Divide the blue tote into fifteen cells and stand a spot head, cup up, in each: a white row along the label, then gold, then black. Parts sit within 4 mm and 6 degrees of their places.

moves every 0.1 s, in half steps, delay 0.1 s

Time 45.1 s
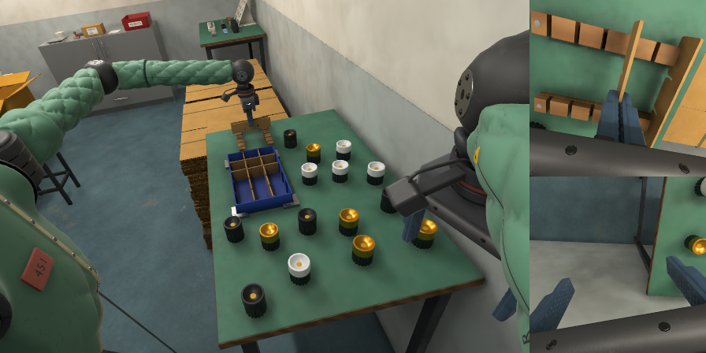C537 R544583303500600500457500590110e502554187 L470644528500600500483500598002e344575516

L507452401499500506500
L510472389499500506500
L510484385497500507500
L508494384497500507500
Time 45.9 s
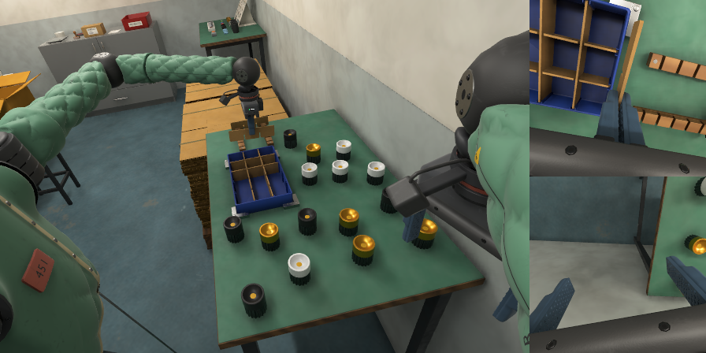C537 R544583303500600500457500590110e502554187 L474633485493600499482500598002e354570515

L507498386499500506500
L508498388497500507500
L508500388498500506500e575496488
L507504403498500504500e568496488
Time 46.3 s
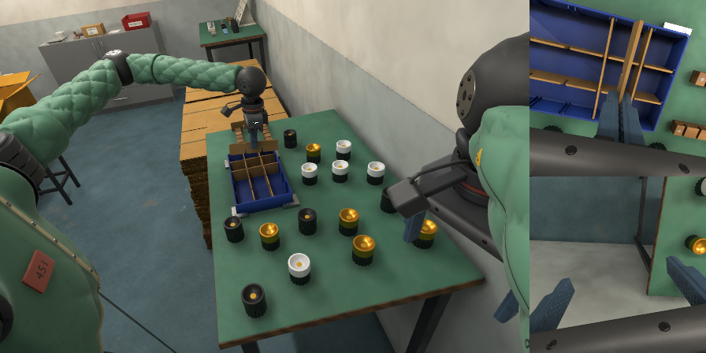C537 R544583303500600500457500590110e502554187 L476633462488599498482499598002e366570514

L505510422e563502485
L503516451e541510491
L501516477e527512494
L499508493
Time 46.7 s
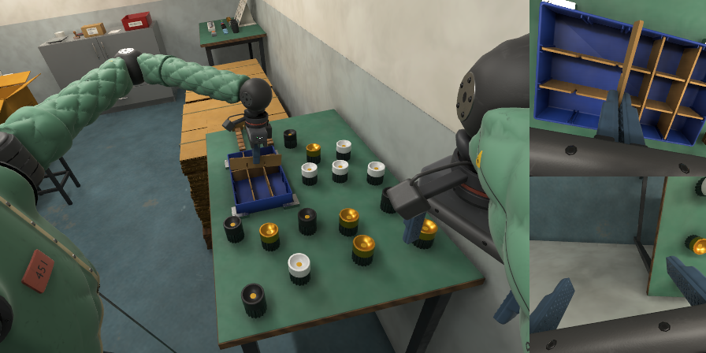C537 R544583303500600500457500590110e502555187 L477635445486599498483499598002e377569512

hold
hold
hold
hold
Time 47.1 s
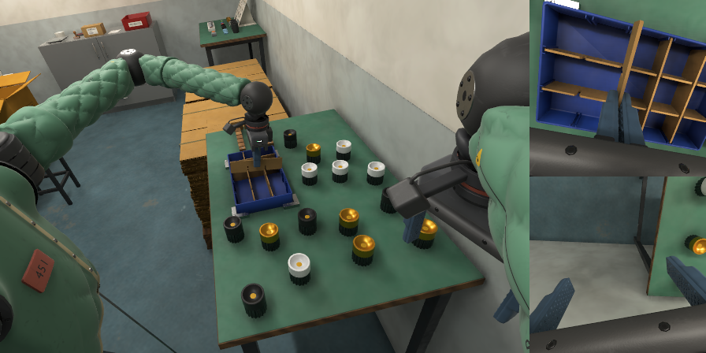C537 R544583303500600500457500590110e502554187 L478637444487599498482500598002e378570511

hold
L497500503
hold
L497500503
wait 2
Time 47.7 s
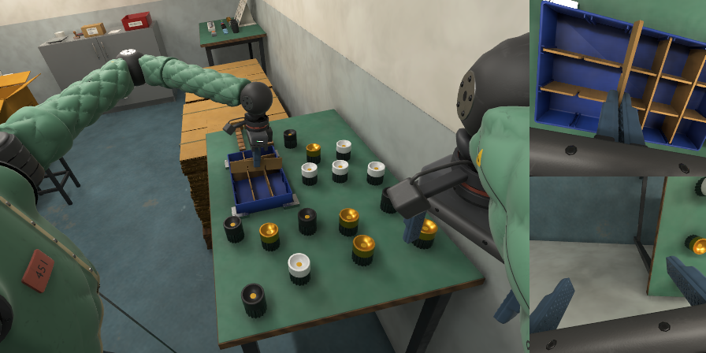C537 R544583303500600500457500590110e502554187 L477637444487599498482500598002e377570512

hold
L496508498
L496518498499500502500
L496524500
L497522501501500498500
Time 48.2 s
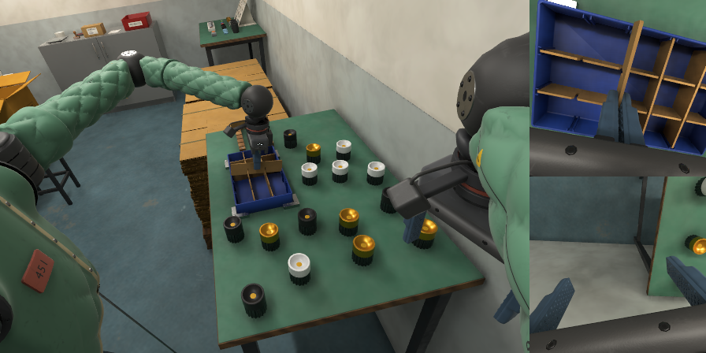C537 R544583303500600500457500590110e502554187 L477640444486599498482500598002e378571512

L497518501501500492500
L500516500501500487500
L497518501502500486500
L496522500502500486500
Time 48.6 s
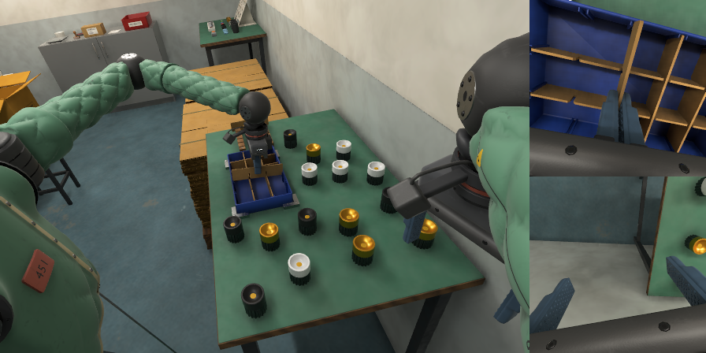C537 R544583303500600500457500590110e502554187 L478644444492600498482500598002e376573512

L496530500503500488500
L496534500501500492500e500514500
L496532500501500494500
L498524499
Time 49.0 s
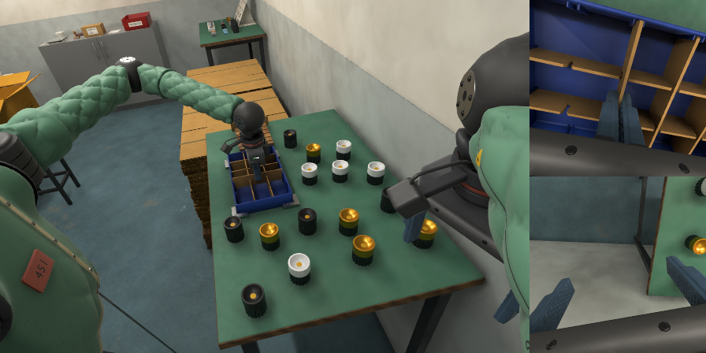C537 R544583303500600500457500590110e502554187 L477651444499600500482500598002e373576513

L496514498
L497502501
hold
hold
L497500501500500500524
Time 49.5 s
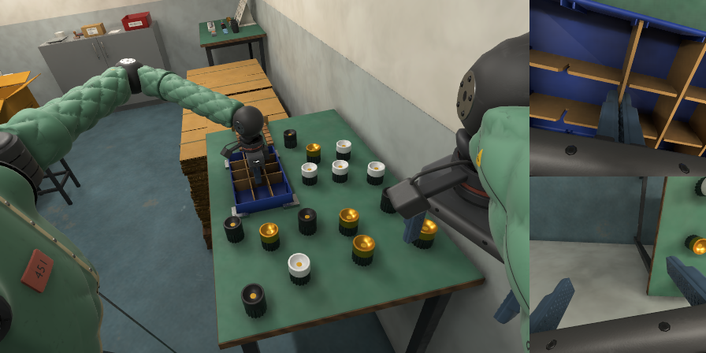C537 R544583303500600500457500590110e502554187 L477653444500600500483500598002e372577513

hold
hold
hold
L498486499
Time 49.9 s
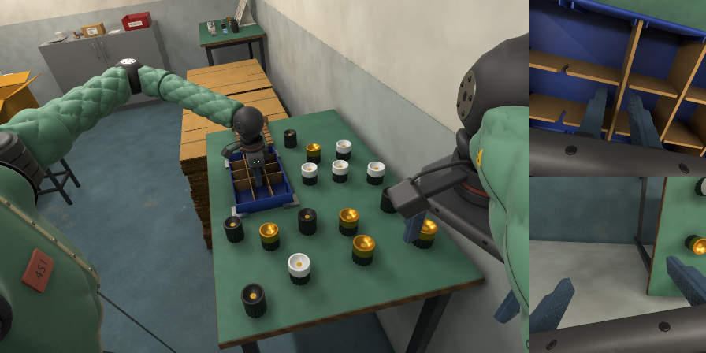C537 R544583303500600500457500590110e502554187 L477654444500600500483500598026e372578513

L498466499
L498440504
L497412512e493466501
L494416534
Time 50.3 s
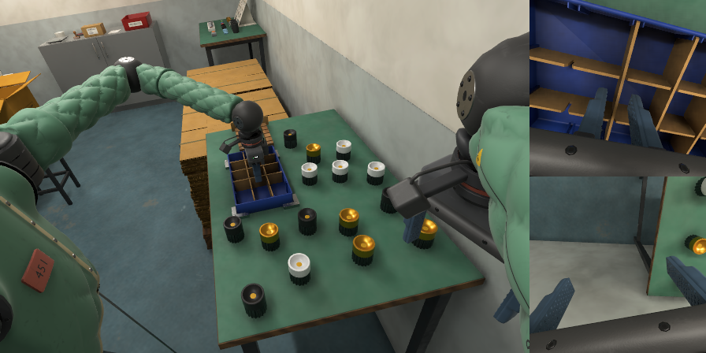C537 R544583303500600500457500590110e502554187 L477648445500600500482500598026e372575513

L491440568
L488472595
L487488612
L486496614e455502505
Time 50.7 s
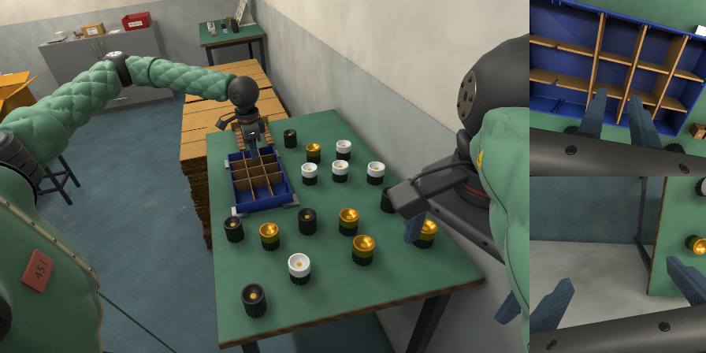C537 R544583303500600500457500590110e502554187 L476635457500600500483500598026e363571514

L485500613e457500504
L487496607e469504502
L486496609e469506502
L488498610e480504500
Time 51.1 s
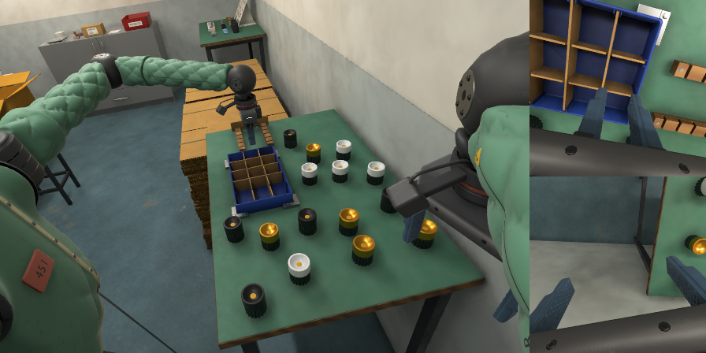C537 R544583303500600500457500590110e502554187 L473635480500600499483501598026e352572515

L488498610
L489496608
L485498607
L486496609e500502500
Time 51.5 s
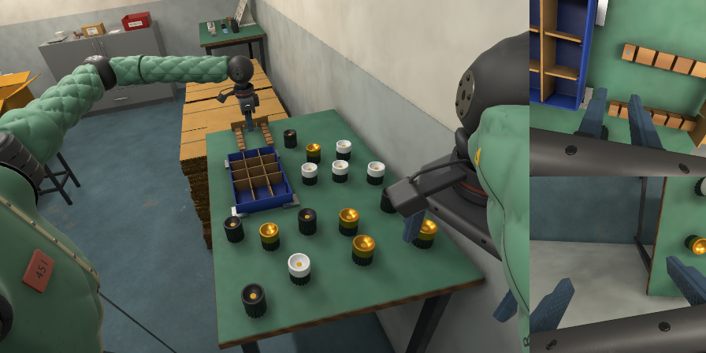C537 R544583303500600500457500590110e502554187 L471635503500600499483501598026e345573515

L488496606e504496500
L489496608
L487498607
L489500597
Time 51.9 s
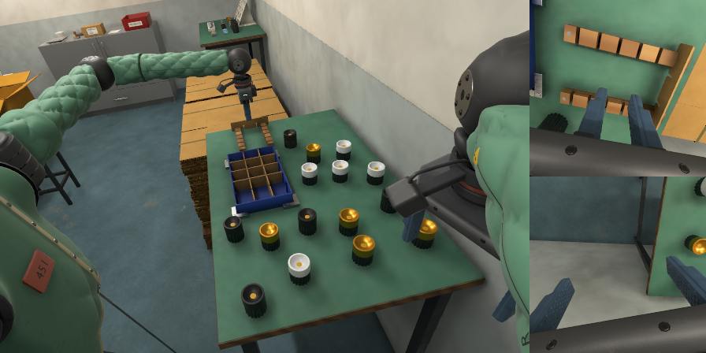C537 R544583303500600500457500590110e502555187 L469635526500600499483501598026e342573515

L491508579
L493512553
L495516528
L498514510
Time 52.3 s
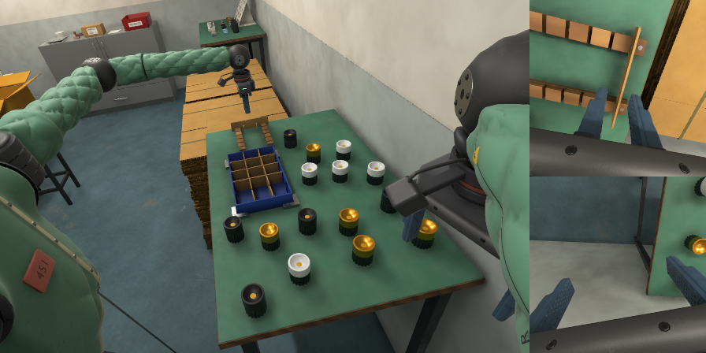C537 R544583303500600500457500590110e502555187 L467637544500600499483501598026e343574515

hold
hold
hold
hold
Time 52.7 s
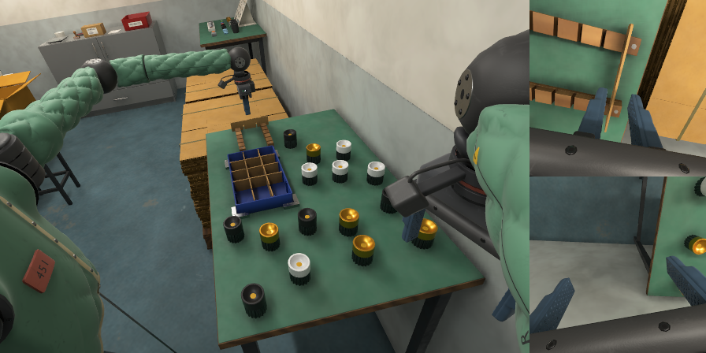C537 R544583303500600500457500590110e502555187 L466639545500600500483500598026e343575515

hold
L501494494
hold
hold
hold
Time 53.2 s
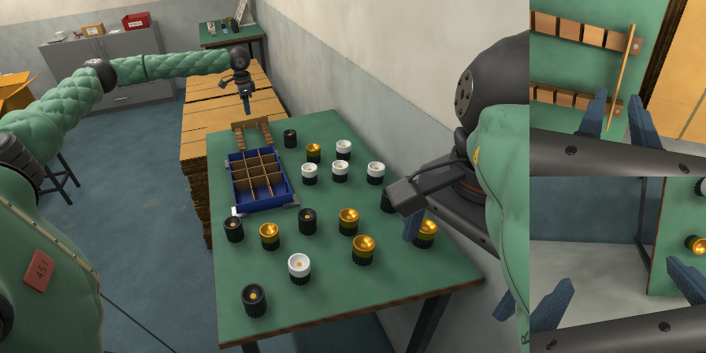C537 R544583303500600500457500590110e502555187 L467639545500600500483500598026e343575516

L499514497e517502501
L499534497e520504500
L499548497
L498552499
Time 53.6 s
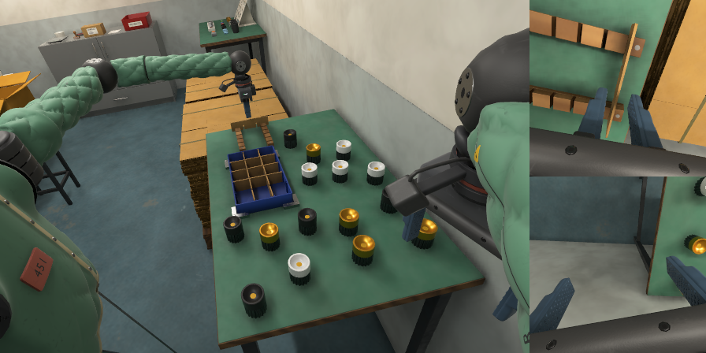C537 R544583303500600500457500590110e502554187 L467644545500600500483500598026e344575516

L501538498
L499526497
hold
L499500497
